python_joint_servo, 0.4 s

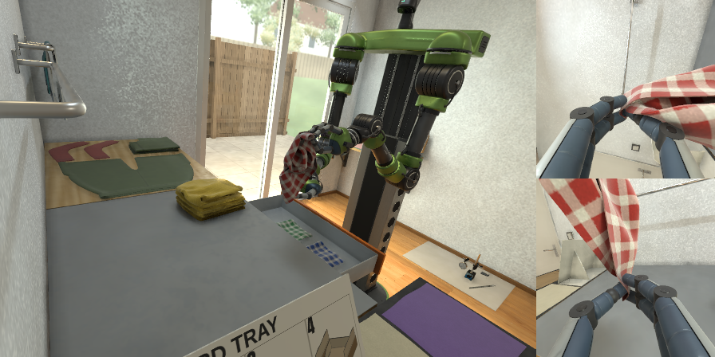R joints -30 2 86 94 -28 -5, 613 107 997, 95 30 0, 30 -95 0, 0, tips 0 -5 146, 12 4 148, -12 3 147. L joints -7 1 132 -4 -73 3, 632 167 1218, 98 -5 17, 17 -1 -99, 0, tips 0 6 146, 12 -7 147, -12 -5 147. Torso joints 678. Base. Camera 1238 724 1382, -59 -72 -36, -80 59 12
right.servo_j([-0.516, 0.032, 1.503, 1.644, -0.490, -0.082])
right.gripper.move(0.000)
right.move_thumb(0.000, -0.005, 0.146)
right.move_index(0.012, 0.004, 0.148)
right.move_middle(-0.012, 0.003, 0.147)
left.servo_j([-0.130, 0.013, 2.302, -0.067, -1.270, 0.060])
left.gripper.move(0.000)
left.move_thumb(0.000, 0.006, 0.146)
left.move_index(0.012, -0.007, 0.147)
left.move_middle(-0.012, -0.005, 0.147)
torso.move(0.678)
base.move(0.000, 0.000, 0.000)

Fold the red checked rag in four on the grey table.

right.servo_j([-0.515, 0.025, 1.568, 1.394, -0.472, 0.070])
right.move_thumb(0.000, 0.028, 0.123)
right.move_index(0.012, -0.025, 0.131)
right.move_middle(-0.012, -0.023, 0.131)
left.servo_j([-0.072, 0.008, 2.299, 0.002, -1.261, 0.018])
left.move_thumb(0.000, -0.026, 0.124)
left.move_index(0.012, 0.020, 0.132)
left.move_middle(-0.012, 0.020, 0.133)
